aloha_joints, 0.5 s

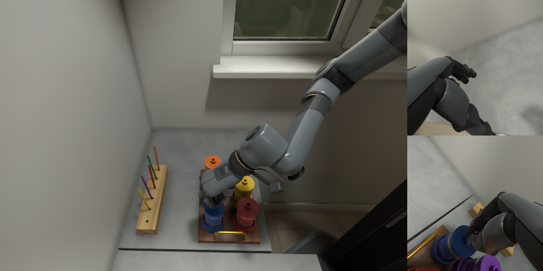R joints -8 35 -22 107 -2 -60 49, 493 -321 164, -1 -7 -100, 97 -26 1, 0, tips 17 39 123, 24 53 125, 6 52 124, -13 40 66. L joints -6 11 -40 130 -18 -89 36, 430 85 303, 0 0 -100, -100 0 0, 96, tips 17 13 122, 29 -106 123, 6 -107 125, -18 -107 121. Torso joints 886. Base. Camera 661 -81 686, -35 -64 -69, -87 49 -1
[-0.106, 0.194, -0.701, 2.266, -0.321, -1.551, 0.632, 1.00, 0.017, 0.013, 0.122, 0.029, -0.106, 0.123, 0.006, -0.107, 0.125, -0.018, -0.107, 0.121, -0.145, 0.618, -0.391, 1.869, -0.027, -1.049, 0.853, 0.00, 0.017, 0.039, 0.123, 0.024, 0.053, 0.125, 0.006, 0.052, 0.124, -0.013, 0.040, 0.066, 0.886, 0.000, 0.000, 0.000]

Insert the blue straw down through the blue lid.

[-0.106, 0.194, -0.701, 2.266, -0.321, -1.551, 0.632, 1.00, 0.017, 0.013, 0.122, 0.029, -0.106, 0.123, 0.006, -0.107, 0.125, -0.018, -0.107, 0.121, -0.149, 0.622, -0.387, 1.883, -0.022, -1.057, 0.850, 0.00, 0.017, 0.043, 0.123, 0.024, 0.050, 0.124, 0.006, 0.049, 0.124, -0.013, 0.040, 0.063, 0.886, 0.000, 0.000, 0.000]
